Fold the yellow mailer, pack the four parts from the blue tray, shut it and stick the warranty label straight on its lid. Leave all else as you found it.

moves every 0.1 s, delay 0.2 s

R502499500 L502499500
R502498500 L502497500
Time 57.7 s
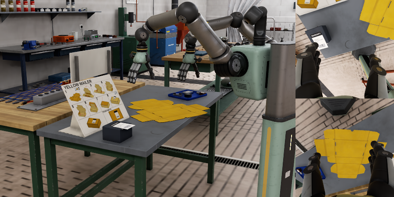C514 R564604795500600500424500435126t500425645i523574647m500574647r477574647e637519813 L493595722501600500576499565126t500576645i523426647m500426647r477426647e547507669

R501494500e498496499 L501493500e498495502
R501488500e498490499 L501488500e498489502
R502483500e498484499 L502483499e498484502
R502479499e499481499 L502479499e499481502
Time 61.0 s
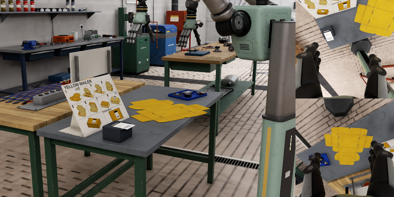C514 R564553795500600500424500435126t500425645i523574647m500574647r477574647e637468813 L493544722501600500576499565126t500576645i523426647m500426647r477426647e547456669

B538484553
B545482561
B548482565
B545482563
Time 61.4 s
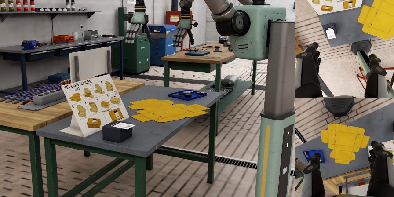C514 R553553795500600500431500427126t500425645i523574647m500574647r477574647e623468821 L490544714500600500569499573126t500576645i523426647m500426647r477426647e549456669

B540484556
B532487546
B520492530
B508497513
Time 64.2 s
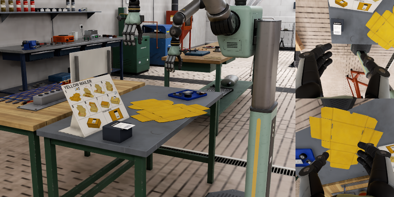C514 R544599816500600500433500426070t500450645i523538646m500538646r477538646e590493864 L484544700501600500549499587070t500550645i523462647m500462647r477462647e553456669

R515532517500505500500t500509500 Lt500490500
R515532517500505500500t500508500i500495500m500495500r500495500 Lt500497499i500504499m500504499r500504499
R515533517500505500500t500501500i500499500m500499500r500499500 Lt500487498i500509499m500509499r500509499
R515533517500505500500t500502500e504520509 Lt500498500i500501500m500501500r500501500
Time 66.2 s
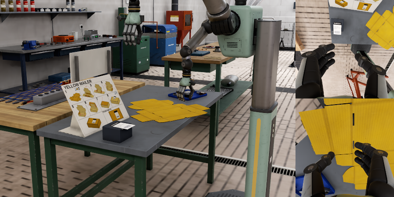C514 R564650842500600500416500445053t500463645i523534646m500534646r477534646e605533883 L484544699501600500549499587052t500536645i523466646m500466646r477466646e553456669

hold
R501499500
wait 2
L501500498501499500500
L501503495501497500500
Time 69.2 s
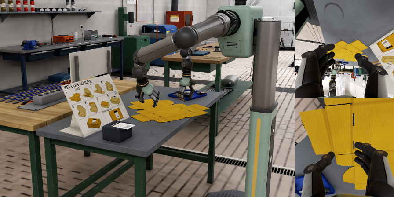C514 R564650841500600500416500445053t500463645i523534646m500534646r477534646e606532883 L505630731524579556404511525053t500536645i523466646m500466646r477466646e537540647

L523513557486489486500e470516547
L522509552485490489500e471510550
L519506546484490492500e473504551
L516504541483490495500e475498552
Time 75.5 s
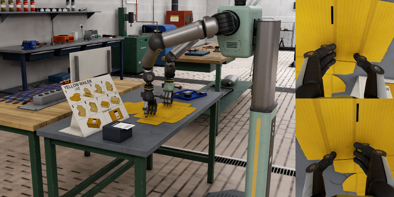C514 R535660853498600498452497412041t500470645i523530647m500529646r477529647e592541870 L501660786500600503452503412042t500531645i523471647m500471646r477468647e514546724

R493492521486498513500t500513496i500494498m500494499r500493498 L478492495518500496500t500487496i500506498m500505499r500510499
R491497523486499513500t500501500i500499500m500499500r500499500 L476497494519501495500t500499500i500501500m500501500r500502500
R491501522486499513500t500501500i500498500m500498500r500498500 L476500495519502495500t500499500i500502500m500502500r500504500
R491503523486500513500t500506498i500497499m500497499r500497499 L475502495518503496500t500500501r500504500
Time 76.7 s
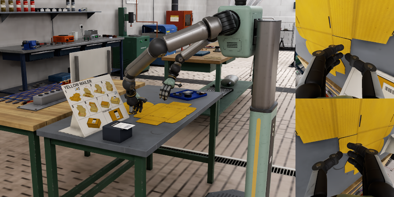C514 R528656870464584459466448422013t500484644i523515647m500515647r477515647e614547884 L482656783515584552452552429010t500513643i523486646m500486646r477481646e514550699

R500502498 L502502501t500502501
R499507497 L503508502
R499511496499500500500 L503513502r500501500
R499513496 L502514502
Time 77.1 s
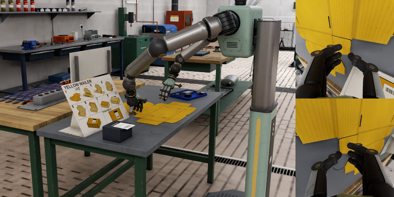C514 R528658870464584459466448422015t500483645i523515647m500515647r477516647e613548883 L482658784515584552452552429016t500518645i523484647m500484646r477484646e515551700

R498510495500500500500 L503510503
R498503495 L504504504
R499501494 L505502504
R498501493t500496502 L505501505
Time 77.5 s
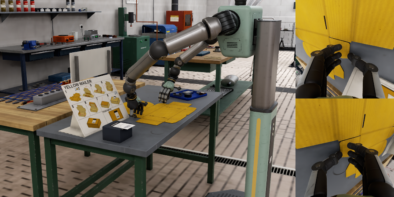C514 R526662869464584459466447422013t500485644i523515647m500515647r477516647e611551881 L483662785515584552452552429014t500516644i523484647m500484646r477484646e516554703

R498501494 L504501505t500503502
Rt500496502 Lt500503502
hold
Rt500497502
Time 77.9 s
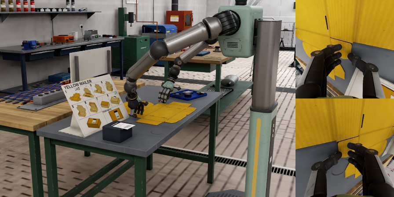C514 R526661868464584460465448422014t500483644i523515647m500515647r477516647e610551881 L484662786515584552452552429015t500517644i523484647m500484646r477484646e516554704

hold
R499500496496499502500 L503500502504501498500t500503502
R500495498489498506500 L503494501511502494500
R501490499484497509500 L502489500516502492500
R501485498483497510500 L502485500517503491500
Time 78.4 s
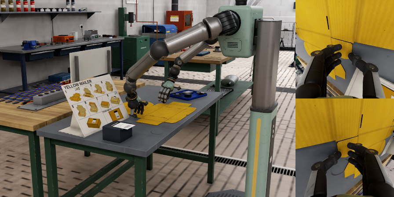C514 R526660868462580454468441426018t500480646i523515647m500515647r477516647e612553881 L484661786518580557454558433019t500520646i523484647m500484646r477484646e516555702

R500482496484498509500 L504482502517503491500t500497499
R499482493484498509500t500505499 L506482505516503492500t500494498
R497483489487498508500t500508498 L508483509514502493500t500492498
R494484484491498505500t500510498 L510484514510502495500t500490497
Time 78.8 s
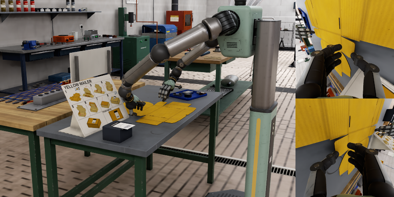C514 R526655868455564438477425438023t500475647i523515647m500515647r477516647e614556881 L483655786528565571459575448024t500525647i523484647m500484646r477484646e517557700

R490485478t500511497 L514485521t500489497
R487487472500499500500t500509498 L517488526500501500500t500492498
R486491469505500497500 L519492527494500502500
R486494469509501495500t500497502e492484503 L518494528490498504500t500504503e494488504
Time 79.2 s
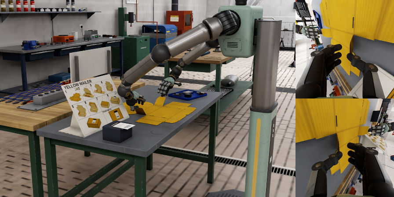C514 R523647864453556432482419445010t500488643i523515647m500515647r477516647e615557881 L486647791532556576462581456010t500511642i523484647m500484646r477484646e518558700

R486493471511502494500t500496501 L516494528489498506500t500505502
R488498473513502493500t500496501 L516499526487498507500
R489504475511502494500t500496501 L515505524489498506500t500504501
R489510478507501497500 L513510522494499504500
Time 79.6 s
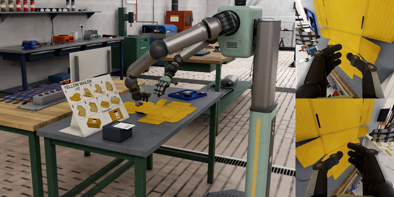C514 R517645851457569442475429434012t500486644i523515647m500515647r477516647e613550883 L493646803526569567458571444013t500514644i523484647m500484646r477484646e516553701

R491516481 L511516518497500502500
R494520486 L508520513
R496522489500500500500 L506522508
R498521493 L505522504
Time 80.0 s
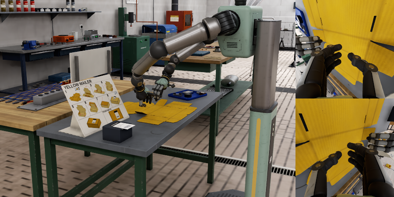C514 R512651843460576449471436429015t500483645i523515647m500515647r477516647e606550878 L497652811522576561455563437015t500517645i523484647m500484646r477484646e516554709

R500516496 L503516502
R501507498
hold
hold
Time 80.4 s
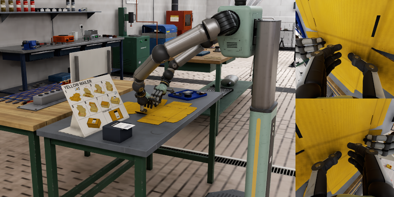C514 R511659840460576448471436429015t500483645i523515647m500515647r477516647e603557872 L499660814522576561455564437016t500517645i523484647m500484646r477484646e519560715

R502491501 L500491498
R503477504 L499477496
R504465507 L497465494
R506461509e508474518 L497460491
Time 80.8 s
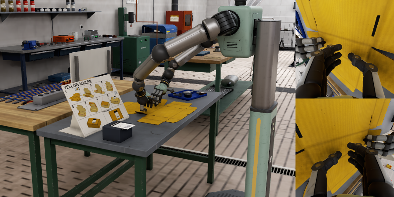C514 R511657841460576449471436429015t500483645i523515647m500515647r477516647e603556873 L499658813522576561455563437016t500517645i523484647m500484646r477484646e518559715

R511464511 L497464486e491478482
R516469514500500499500 L498469480499500500500
R525478516501500498500 L500478470498499500500
R535490518502500497500 L503490460497500500500
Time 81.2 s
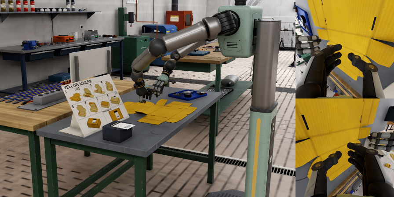C514 R515642845460576449471436429015t500483645i523515647m500515647r477516647e608546882 L497642808521576561455563437016t500517645i523484647m500484646r477484646e514551705

R542497521502500497500 L505497453496500499500
R543501521502500497500 L506501453496500499500
R543504522502500496500 L505505452496500500500
R541508523502500496500 L503508453496500500500
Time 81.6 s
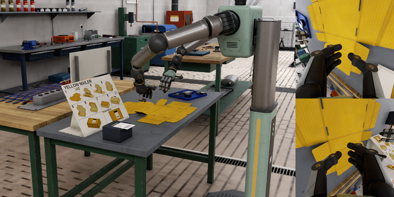C514 R530638854462579451468440427015t500483645i523515647m500515647r477516647e620539890 L498638790521579557455560434016t500517645i523484647m500484646r477484646e514545690

R539511523502500497500 L502511455496500500500e506494478
R538514524502500497500e519497505 L501514455496500500500e506496481
R537516523502500497500e515498504 L500515456497500500500e507498482
R535518522502500497500 L500518457497500500500
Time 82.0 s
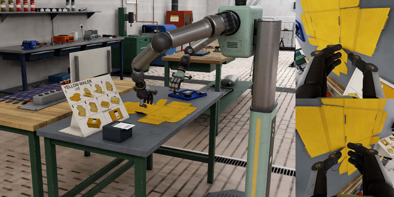C514 R547642864466582454465444425015t500483645i523515647m500515647r477516647e633537894 L499643770520583553455556430016t500517645i523484647m500484646r477484646e517542677

R529523518 L500522466497500500500
R519529512501500499500 L500529478
R509525506 L500525490
R503513502 L500513496
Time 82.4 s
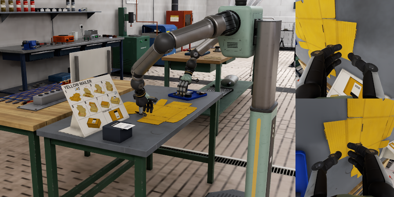C514 R561653873469584456463447424015t500483645i523515647m500515647r477516647e640540895 L498654753520585549456553428016t500517645i523484647m500484646r477484646e521544671

hold
hold
hold
hold
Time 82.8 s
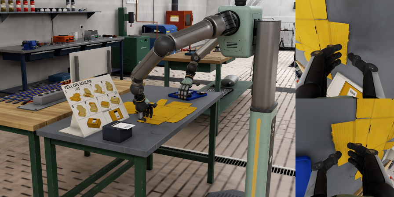C514 R562657874469584456463447424015t500483645i523515647m500515647r477516647e639542895 L498657753521585549456553428016t500517645i523484647m500484646r477484646e521545672

R480498502497500503500t500498500i500502500m500502500r500501500 L490497518504500500500t500502500i500498500m500498500r500498500
R460497505494499506500t500497500i500503500m500503500r500503500 L479495537509500499500t500503500m500497500r500497500
R452497505492499507500 L476495545510501498500i500498500
R452497505492499507500 L476495544510501498500
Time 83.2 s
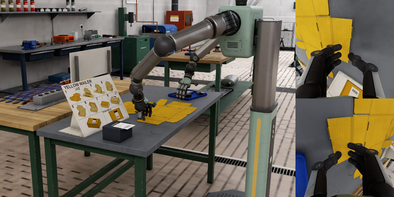C514 R556656874467582454465443426016t500482645i523516647m500516647r477516647e637543894 L495656758521582553456556430017t500518645i523483647m500483646r477483646e520546673

R455496503493499508500 L478495543510501498500
R460497500494499508500 L482496540509500499500
R472502493 L492501533506500500500
R482507486499500502500t500502500i500498500m500498500r500498500 L503507526503500500500t500498500i500502500m500501500r500501500
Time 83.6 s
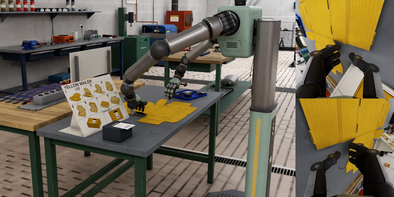C514 R535655876460572444473432432020t500480645i523518647m500518647r477518647e622550887 L484655777525573564457567440021t500520645i523482647m500481646r477481646e517552690

R488510482t500505500i500495500m500495500r500494500 L509511521t500495500i500505500m500504500r500504500
R491510481t500505500i500495500m500495500 L510511518
R496506488t500505500i500495500m500495500r500494500 L508507511t500495500i500505500m500505500r500504500
Rt500505500i500494500m500494500r500494500 Lt500495500i500505500m500505500r500504500
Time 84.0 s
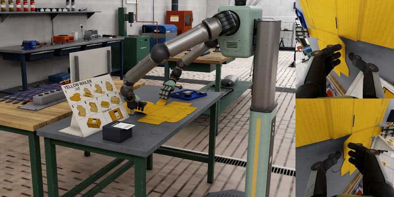C514 R526659869458570442475430434014t500483645i523515647m500515647r477514647e613557879 L486659790525570567457570443016t500517645i523485647m500484646r477484646e518559702

R501499500t500505500i500494500m500495500r500494500 L501499500t500495500i500505500m500505500r500504500
Rt500505500i500494500m500494500r500494500 Lt500495500i500505500m500505500r500504500
Rt500501500i500499500m500494500r500494500 Lt500497500i500501500m500505500r500505500
Rt500504498i500497498m500498499r500498499 Lt500501500m500505500
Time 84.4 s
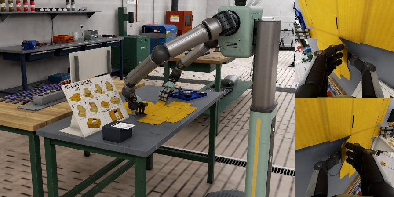C514 R526659868458570442475430433005t500487645i523510647m500510647r477509647e612558879 L486659791525570567457570443007t500513645i523489647m500489646r477488646e518559703

Rt500511495i500493497m500496498r500496498 Lm500505500r500505500
R501498498t500518491i500489495m500493496r500493496 L502498501m500501500r500505500
R499491494502500499500t500519491i500488495m500492496r500492496 L504491505498500501500t500494498i500503499m500501499r500501499
R496485489505501497500i500487495m500491496 L507485510495499503500t500487495i500507498m500504498r500503498e493487500
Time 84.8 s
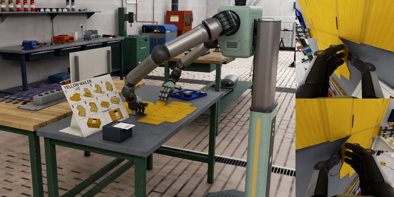C514 R526659868458570442475430434001t500489645i523510647m500507647r477505646e612558878 L486659791525570567457570442003t500514645i523489647m500493647r477493647e518559703

R493483485508501496500i500488495 L509483515492499504500t500481491i500510496m500508496r500506496e493483503
R492484482510501495500t500512494i500491497m500493497r500494497e492478505 L510486516490498505500t500486494i500507497m500507497r500505498e493485508
R492487481511501494500t500504499i500498499m500498499r500497499 L511489517489498506500t500497499i500502499m500502499r500501500
R491489481511501494500t500499501i500501500m500501500r500499500 L511491517490499505500t500503501i500498500m500499500r500500501
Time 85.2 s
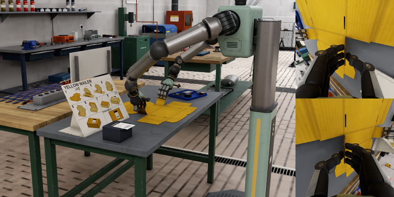C514 R524654864460576449471437428000t500491644i523508647m500507646r477505646e613552882 L489654795520577561455562436000t500509644i523492646m500493646r477495645e516554702

R494492486506501497500t500498501i500502500r500499500 L508492512t500504501r500499500
R497493492500500500500r500499499 L505493506500500500500t500504501i500497500m500499500
R499493495497500502500t500498500i500502500m500500499r500499499 L504493504503500499500m500499500r500499499
R499493495496500502500t500496500i500504500m500503500r500501499 L504494503504501499500t500504500i500496500m500497500r500497499
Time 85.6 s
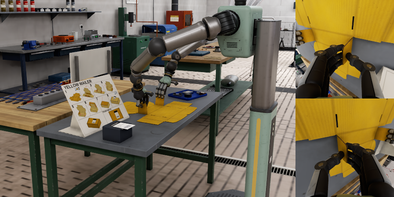C514 R520650858465584458466447422001t500489644i523510647m500509647r477507647e610545883 L492650801515584552453553429003t500513645i523490646m500492647r477492646e514550705

R500494495496499502500t500492500i500506500m500508500r500507499 L504494503504501498500t500507500i500495501m500493500r500492500
R498493494496499502500t500492500m500507500r500510499 L504494505504500498500i500496500r500492500
R495496488495500503500t500493500r500508500 L507496512505500497500t500505499m500495500r500495500
R491500480494499504500t500495499r500504500 L511500518506501497500r500498501
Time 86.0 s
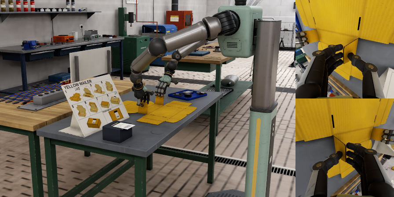C514 R519647855463580453468442425014t500482645i523515647m500514646r477512646e611545883 L494648803518580557454558433015t500519645i523485647m500487647r477486646e514550704

R490505477496499503500 L513505521505501498500
R490510479498500501500 L512511520
R492516483t500501500 L510516516t500498500
R495520487t500502500 L507520511t500497500
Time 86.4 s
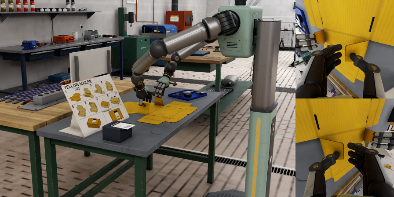C514 R515649847460576448471436429021t500477644i523516647m500516646r477516646e608550879 L498650812521576562455564437021t500522645i523484646m500484647r477484647e516555709

R497520491t500503501 L505521506
R499518495t500503501 L504518503t500498500
R500511497 L503510501
Rt500501501 Lt500500501
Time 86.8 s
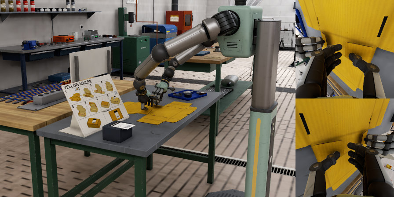C514 R513657843460576448471436429019t500479644i523516647m500516646r477516646e605555875 L500658816521576562455564437018t500519644i523484646m500484647r477484647e518559715

L502502500t500502502
R501499499t500497502 L501500500t500503502
R502486501t500496502 L501487498
R504472504t500496502e506482514 L499472495t500505502
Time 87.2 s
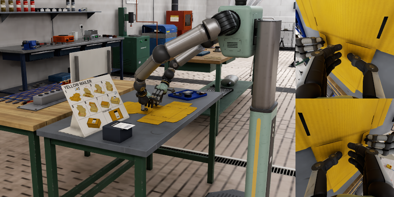C514 R513659843460576449471436429014t500485644i523516647m500516646r477516646e604557873 L500659816521576562455563437013t500515643i523484646m500484647r477484647e519560716

R505461508t500497501e509474519 L496462492t500504502
R508461509 L497461489t500502501e490478482
R513465512t500500499 L497464483t500500499e491477479
R518471515500500499500 L498471476499500499500t500499499e494480477
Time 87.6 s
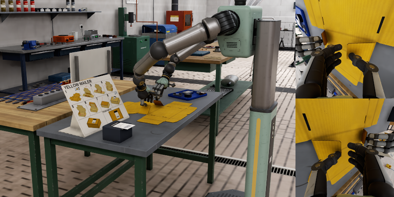C514 R514647845460576449471436429017t500481646i523516647m500516646r477516646e607550879 L499648813520576562455563437018t500520646i523484646m500484647r477484647e516555710

R529483518501500498500t500501499 L502484466497500499500t500499499
R538494520502500497500t500502500 L505494458496500500500t500498500
R543500522502500496500 L505499453496500500500
R542502522502500497500t500501500 L504501452496500500500
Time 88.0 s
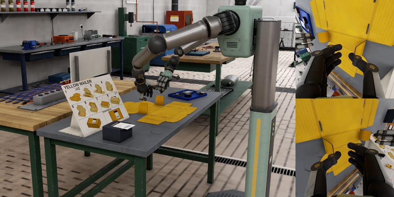C514 R524637852461577450469438428017t500481645i523516647m500516646r477516646e616541887 L499638801521578559456562435017t500519645i523484646m500484647r477484647e514547698

R540506523502500497500 L502506453496500500500
R537509525502500497500 L500509455496500500500
R535513527503500496500 L498513456496500500500
R534515527502500496500e512497503 L496515457496500500500
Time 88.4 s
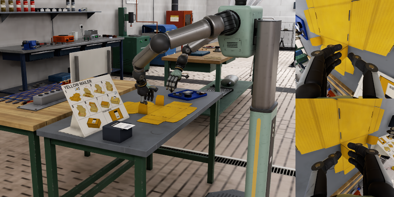C514 R542639863465581452466442426016t500482645i523516647m500516646r477516646e630538893 L499640781520581555456557431016t500518645i523484646m500484647r477484647e516543683

R533518527502500497500 L496518457496500500500
R529519524502500498500 L496520462497500500500
R522526516501500498500 L497526473
R512529509 L499528485e500510507
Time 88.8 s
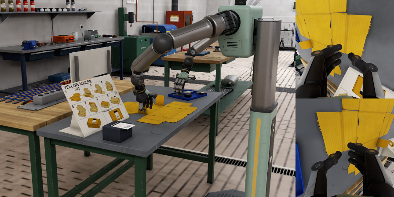C514 R557648876469584455463446424016t500482645i523516647m500516646r477516646e638538895 L497649760520584550456553428016t500517645i523484646m500484647r477484647e520543673

R505520503 L500520493
R502507501
hold
hold
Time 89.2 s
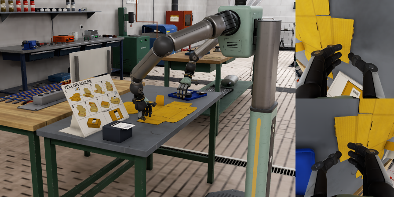C514 R560656878470584455463447424016t500482645i523516647m500516646r477516646e637542894 L496657756520584550456553428016t500517645i523484646m500484647r477484647e520546674

R501498499
hold
hold
R500499499
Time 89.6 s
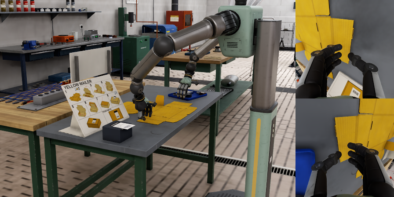C514 R560656878470584456463447424016t500482645i523516647m500516646r477516646e637542894 L497657756520585550456553427016t500517645i523484646m500484647r477484647e520546674

R500499499
hold
hold
R500504498505501498500 L501505502495500502500
R499510497509501496500 L501510504491499505500
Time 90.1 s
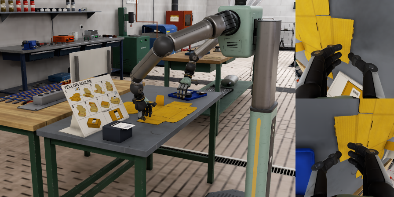C514 R560656878470584456463447424016t500482645i523516647m500516646r477516646e637542894 L497657756520585550456553427016t500517645i523484646m500484647r477484647e520546674

R499512496510501494500 L502512506490499506500
R500511496509501495500 L502512505491499505500
R499506496502500499500 L502506504498500501500
R500501496494499503500 L502501502506501497500
